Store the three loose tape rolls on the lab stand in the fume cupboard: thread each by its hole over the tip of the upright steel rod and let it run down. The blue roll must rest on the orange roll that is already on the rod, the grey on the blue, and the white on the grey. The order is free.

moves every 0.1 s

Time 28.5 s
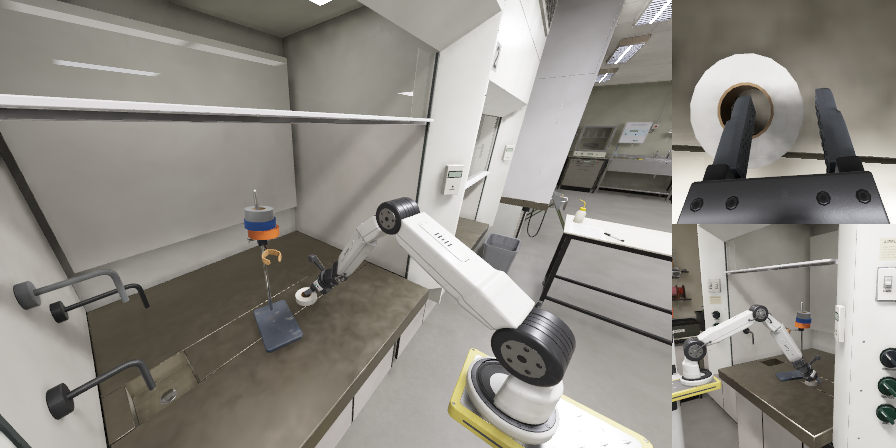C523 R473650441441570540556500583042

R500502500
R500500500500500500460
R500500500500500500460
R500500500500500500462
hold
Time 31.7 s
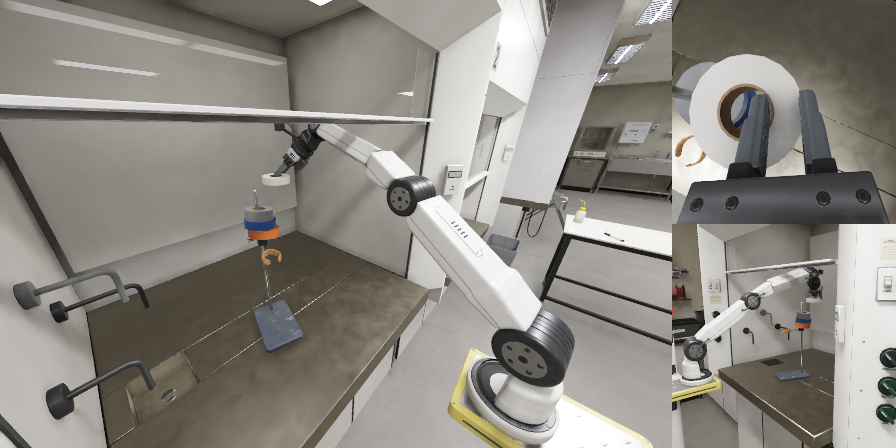C523 R452534440429568515521500598021

hold
R500500500
hold
hold
R496500495500499501500
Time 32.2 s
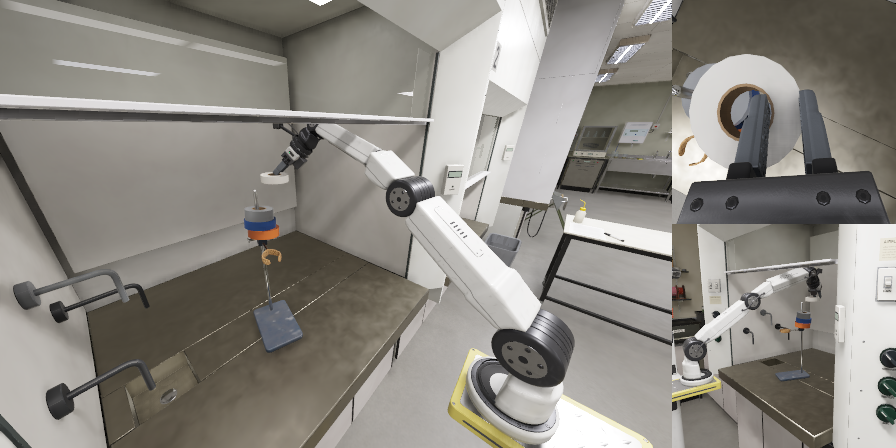C523 R452534439429568515520500598021

R491500488499498501500
R485501479500496500500
R481502473500495500500
R481500472500495500500
R483501476500495500500
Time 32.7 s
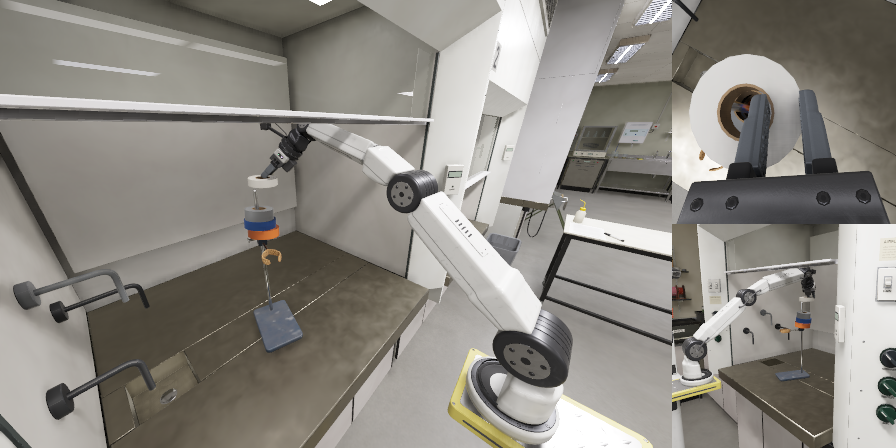C523 R444534428427568510514500599021

R488501483500496500500
R493503490
R496506495499499499500
R498510499499499497500
R500514501500500497500
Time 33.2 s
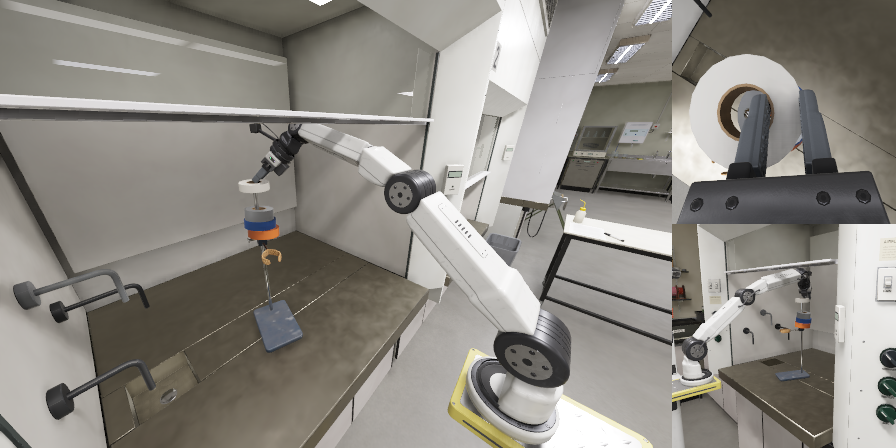C523 R440537423428569507509500600021

R500515502
R500515501
R500517501
R501514500
R501511500500500500510
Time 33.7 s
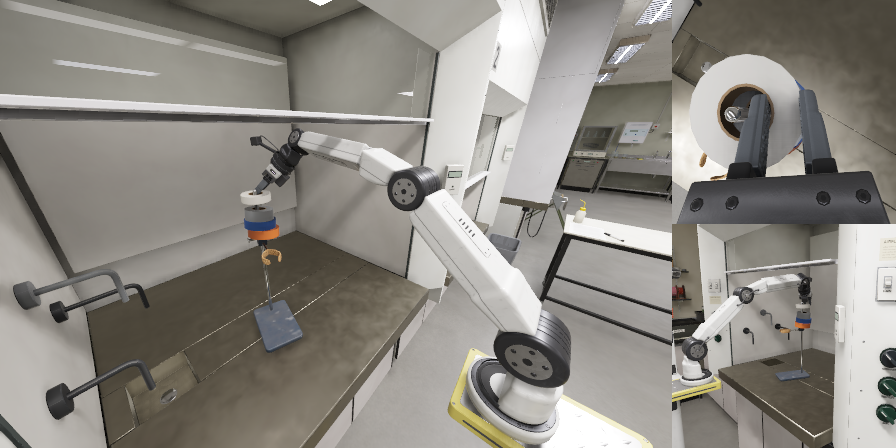C523 R440545424429570507510500600021

R501506500
hold
hold
hold
hold
R504496505500501500500
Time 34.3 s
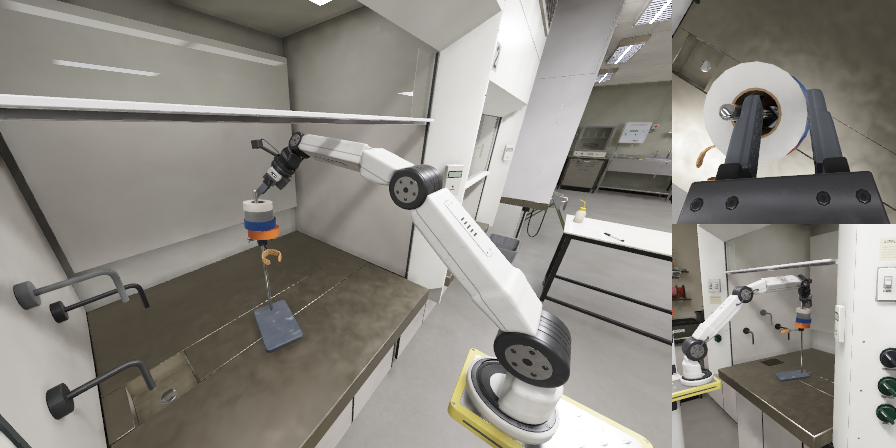C523 R440547424429570507510500600031

R510493511501502500500
R518495523504504499500
R524499530507505500537
R526503528502507503500
R524506519496508506500
